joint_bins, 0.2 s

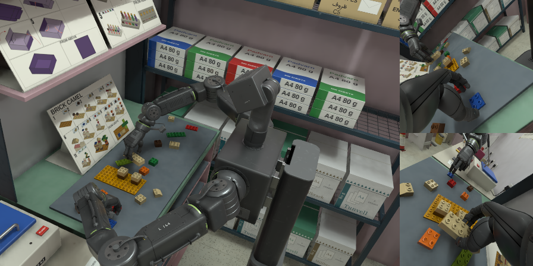R joints 95 42 -109 96 111 -41 -32, 525 -92 96, 0 0 -100, 27 96 0, 27, tips 13 20 104, 19 59 105, 5 59 105, -9 36 47, -18 35 43. L joints 68 63 -82 106 108 -59 -59, 440 200 53, 0 0 -100, 1 100 0, 44, tips 12 -11 105, 20 -68 105, 5 -68 105, -9 -34 55, -18 -33 50. Torso joints 738. Base. Camera -49 920 1024, 24 -80 -56, -92 -38 14

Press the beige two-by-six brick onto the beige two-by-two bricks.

121 111 138 119 135 115 107 37 128 135 125 128 125 127 128 125 127 128 128 128 128 128 128 128 128 128 128 128 128 128 140 128 128 128 128 128 128 128 128 128 128 128 128 128 128 128 128 128 128 128
